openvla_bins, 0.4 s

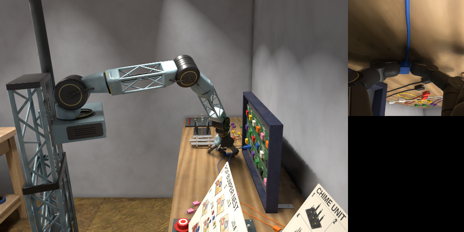R 339 245 1776, 25 75 61, -79 -21 58, 16, tips 0 -22 157, 30 118 162, 0 17 160, -30 111 168. Base. Camera 753, -5 -96 -28

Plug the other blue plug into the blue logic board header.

126 120 122 128 129 129 0 128 134 126 128 126 129 128 118 123 128 123 131 128 128 128
